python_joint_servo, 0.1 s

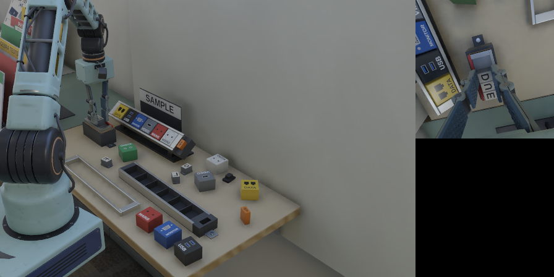R joints -35 38 1 86 -1 56 138, 485 324 84, 0 0 -100, -98 20 0, 25. Torso joints 295. Base. Camera -423 -736 744, 72 51 -48, 59 -81 2
arm.servo_j([-0.603, 0.671, 0.024, 1.493, -0.017, 0.983, 2.407])
arm.gripper.move(0.025)
torso.move(0.295)
base.move(0.000, 0.000, 0.000)

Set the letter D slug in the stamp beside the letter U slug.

arm.servo_j([-0.603, 0.674, 0.024, 1.492, -0.017, 0.980, 2.407])
arm.gripper.move(0.000)
